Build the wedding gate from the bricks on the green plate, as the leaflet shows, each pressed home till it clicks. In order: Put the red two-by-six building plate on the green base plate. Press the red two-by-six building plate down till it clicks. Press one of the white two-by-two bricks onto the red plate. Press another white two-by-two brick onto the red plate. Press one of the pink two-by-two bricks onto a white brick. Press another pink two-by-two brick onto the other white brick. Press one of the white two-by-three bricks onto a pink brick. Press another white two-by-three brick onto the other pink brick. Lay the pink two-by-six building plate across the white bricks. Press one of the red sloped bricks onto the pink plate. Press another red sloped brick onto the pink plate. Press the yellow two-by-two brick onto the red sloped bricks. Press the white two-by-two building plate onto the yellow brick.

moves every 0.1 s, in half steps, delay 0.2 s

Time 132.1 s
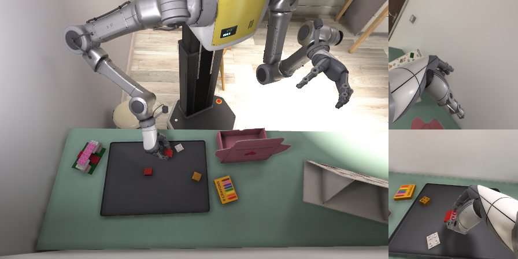C563 R477718332549586490479500402014t515530634i517571635m507548568r489546560e397651422 L597626348447520418417510555103t509510633i525388635m506387635r489387631e599702434

R430492500501540502500t505534487e515518548
R432492499499542503500t505534487e514518542
R432490499498542501500t505534487e516518537
R432490499498540501500t505534487
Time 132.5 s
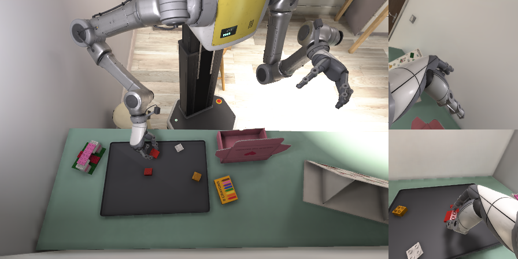C563 R462717331544587477452501412014t515530634i517571635m507548568r489547560e399654433 L597626348447520418417510555103t509510633i525388635m506387635r489387631e599702434

R432490499500540500500t505534487
R432490499501542502500t505534487
R434490499501542502500t505534487e514522511
R434488499500540500500t505534487e512518503
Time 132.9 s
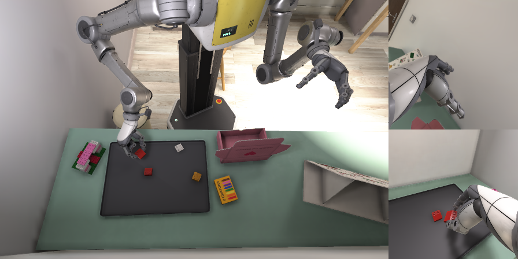C563 R448715330536586465429501429014t515530634i517571635m507549568r489547560e402657440 L597626348447520418417510555103t509510633i525388635m506387635r489387631e599702434

R436488498500540500500t505534487e512520501
R436488498501542502500t505534487e512524497
R437488497501542502500t505534487e511526491
R437490497500540500500t505534487e511524486
